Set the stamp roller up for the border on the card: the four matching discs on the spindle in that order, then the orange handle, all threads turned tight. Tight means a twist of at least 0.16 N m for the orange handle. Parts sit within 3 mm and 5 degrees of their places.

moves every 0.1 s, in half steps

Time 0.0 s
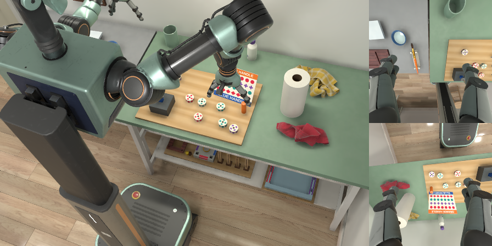C556 R503798472500600500408500540126t500425646i512574647m488574647e515671434 L396799597500600500591500459126t500575645i512426647m488426647e363749524

R498498498 L498498498
B499497498
B498489493
B496477486
R504500491 B493466480
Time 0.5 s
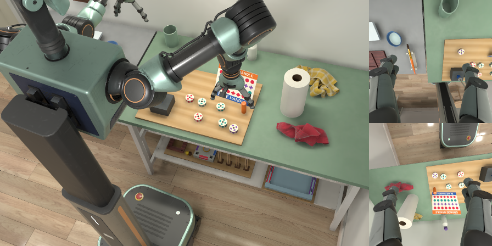C556 R506798468501600499409501542126t500425646i512574647m488574647e519671429 L401799595501600499591499458126t500575645i512426647m488426647e369749522

B491457474
B489448468
B487441464
B486437462
B485434460
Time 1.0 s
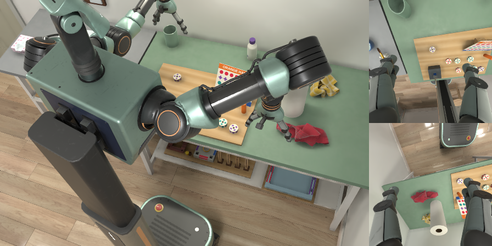C556 R535798434500600500415500553126t500425646i512574647m488574647e541671395 L446799573500600500585500447126t500575645i512426647m488426647e404749505

B485434460
B485438462
B486440463
B488446467
B490453471
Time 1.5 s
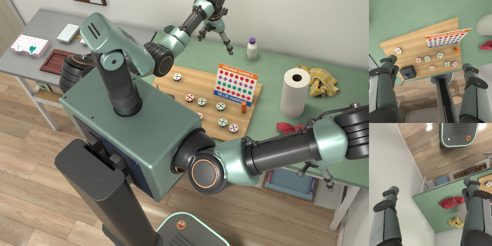C556 R564799387500600500424500565126t500425646i512574647m488574647e562671351 L497798537499600500576501435126t500575645i512426647m488426647e442749480

B492463476
B494472482
B497482489
hold
hold
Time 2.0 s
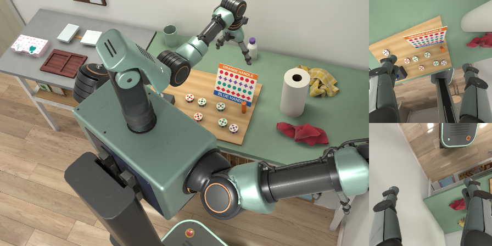C556 R571799373500600500427500568126t500425646i512574647m488574647e569670334 L511798526499600500573501431126t500575645i512426647m488426647e456749469

hold
hold
hold
hold
hold
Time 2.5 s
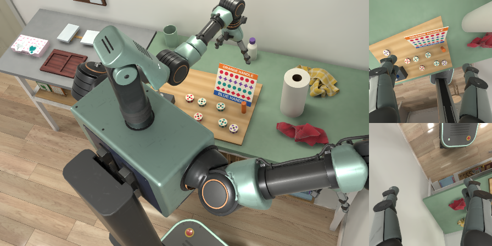C556 R570798373500600500427500568126t500425646i512574647m488574647e569671334 L510799527500600500573500432126t500575645i512426647m488426647e455749469

hold
hold
hold
hold
R498506498e499506506 L498504498e502502502
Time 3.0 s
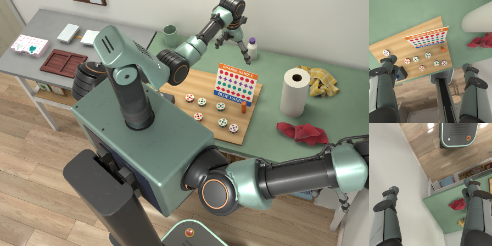C556 R570798374500600500427500568126t500425646i512574647m488574647e569671334 L510799527500600500573500432126t500575645i512426647m488426647e456749469

R497518496e499518506 L497516496e502514502
R497530496e499530506 L497530496e502528502
R498538498e500538508 L498540498e502534502
R498548500e501544516 L496550499e502538502
R496548501e501544516 L496548501e502538502
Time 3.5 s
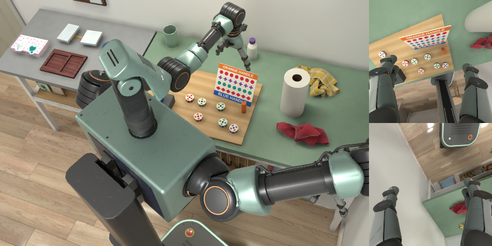C556 R570809374500600500427500568126t500425646i512574647m488574647e569679335 L510809527500600500573500432126t500575645i512426647m488426647e455757469

R496546499e500544512 L496546499e502538502
R496542499e502542508 L498542498e502538502
R497540496e499542506 L498540498e502536502
R497536496e498540502 L498536498e503536504
R498536498e498540502 L496536499e502536502
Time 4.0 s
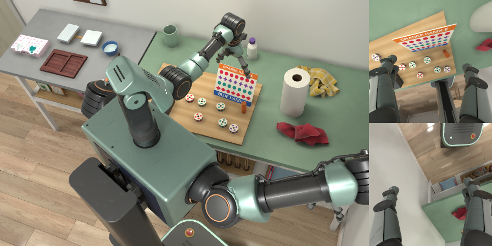C556 R570821373500600500427500568126t500425646i512574647m488574647e569691335 L510821527500600500573500432126t500575645i512426647m488426647e455769469

R496538499e499540506 L496540499e502538502
R498538500e500540508 L498540498e502536502
R498540498e500542508 L498540498e502536502
R498540498e499542506 L498538498e502538502
R496540499e499540506 L498538498e502536502
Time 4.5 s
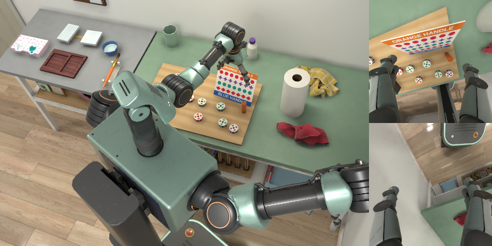C556 R570831374500600500427500568126t500425646i512574647m488574647e569702336 L510831527500600500573500432126t500575645i512426647m488426647e455780469

R496538499e499540506 L498538498e503536504
R498536498e499540504 L496538499e503536504
R498532498e497538496 L496532499e503536504
R498522498e497530493 L496522499e503530504
Re498514498 L498508498
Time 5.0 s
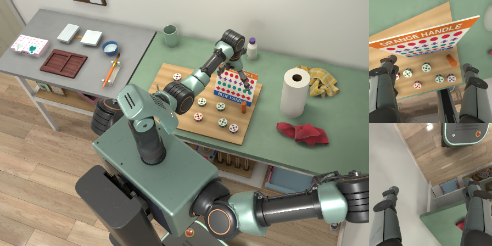C556 R570840374500600500427500568126t500425646i512574647m488574647e569712334 L510841527500600500573500432126t500575645i512426647m488426647e455791469

hold
hold
hold
hold
L484504491502508498500t500497500i500504500m500504500
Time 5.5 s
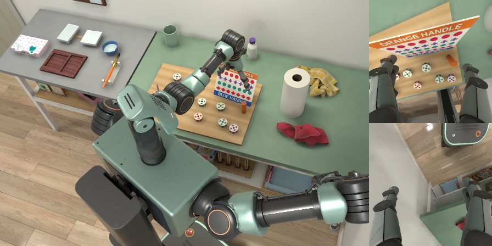C556 R570840374500600500427500568126t500425646i512574647m488574647e569713334 L510841526500600500573500431126t500575645i512426647m488426647e456791469

L468510482505518495500t500488500i500512500m500512500
L450518471508526490500t500488500i500512500m500512500
L443520466508530488500t500490500i500511500m500511500
L436524464508532490500t500493500i500511500m500511500
L438524465508534490500t500494500i500511500m500511500
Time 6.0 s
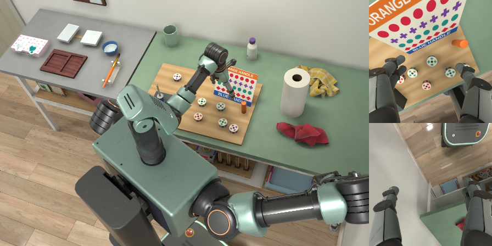C556 R570840373500600500427500568126t500425646i512574647m488574647e569713334 L497846518509599506552501415099t500560646i512444647m488444647e442809460

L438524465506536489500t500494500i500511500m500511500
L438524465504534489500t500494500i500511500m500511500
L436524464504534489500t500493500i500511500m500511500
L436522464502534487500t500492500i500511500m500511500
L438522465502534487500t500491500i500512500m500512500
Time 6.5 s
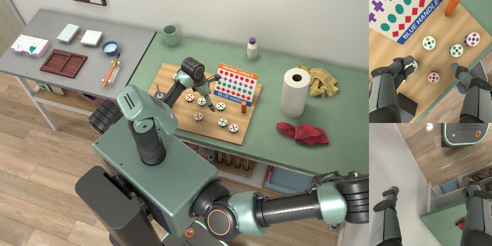C556 R570840374500600500427500568126t500425646i512574647m488574647e569713334 L482852510521598506526500403075t500551646i512459647m488459647e418820452

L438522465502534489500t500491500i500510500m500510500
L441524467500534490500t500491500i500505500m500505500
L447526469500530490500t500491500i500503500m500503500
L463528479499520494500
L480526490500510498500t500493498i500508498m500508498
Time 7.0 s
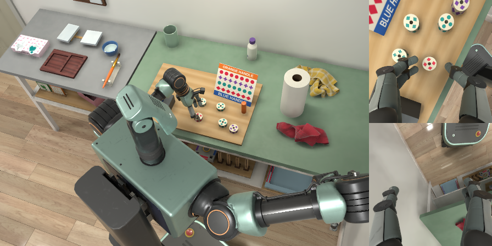C556 R570840374500600500427500568126t500425646i512574647m488574647e569713334 L469859502530595500499500400053t500538646i512467647m488467647e394820450

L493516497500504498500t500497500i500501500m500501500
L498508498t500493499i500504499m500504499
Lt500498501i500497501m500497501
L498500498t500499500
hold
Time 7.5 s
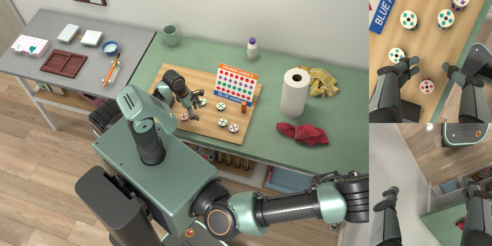C556 R570840374500600500427500568126t500425646i512574647m488574647e569713334 L468861502531595499497500400046t500532646i512469647m488469647e392820449

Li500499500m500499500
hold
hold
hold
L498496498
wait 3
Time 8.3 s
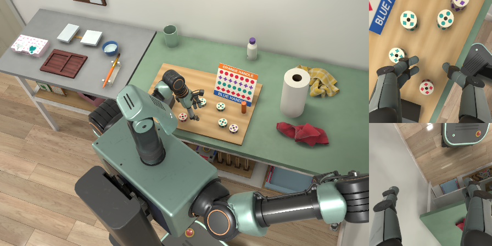C556 R570840374500600500427500568126t500425646i512574647m488574647e569713334 L468861501531595499497500400047t500533645i512469647m488469647e392820449

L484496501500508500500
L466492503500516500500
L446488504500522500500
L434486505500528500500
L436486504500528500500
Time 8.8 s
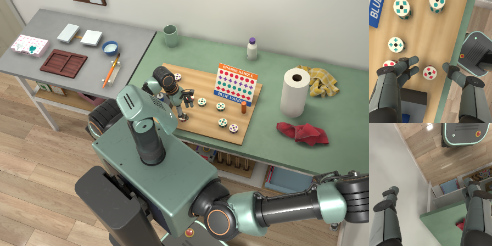C556 R570840374500600500427500568126t500425646i512574647m488574647e569713334 L456859503530595494479500402047t500533645i512469647m488469647e380813455

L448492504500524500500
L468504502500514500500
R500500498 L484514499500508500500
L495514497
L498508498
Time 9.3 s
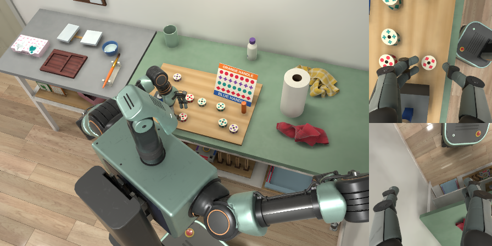C556 R570840374500600500427500568126t500425646i512574647m488574647e569713334 L450861503529595491469500405047t500533645i512469647m488469647e372808457

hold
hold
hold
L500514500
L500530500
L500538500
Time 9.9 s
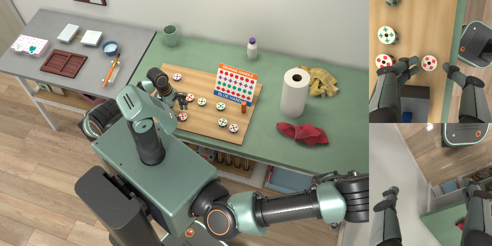C556 R570840374500600500427500568126t500425646i512574647m488574647e569713334 L450864503529595491469500405047t500533645i512469647m488469647e374809456

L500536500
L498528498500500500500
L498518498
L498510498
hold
